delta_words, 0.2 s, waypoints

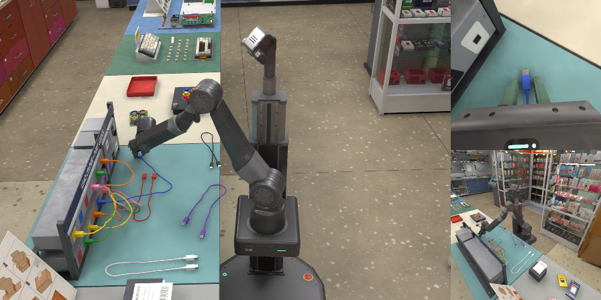R -422 1209 1847, -30 86 42, 81 0 59, 28. Base. Camera 1228, -2 54 84, 100 3 0

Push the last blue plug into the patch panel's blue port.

R right 0 close 28 B500500500
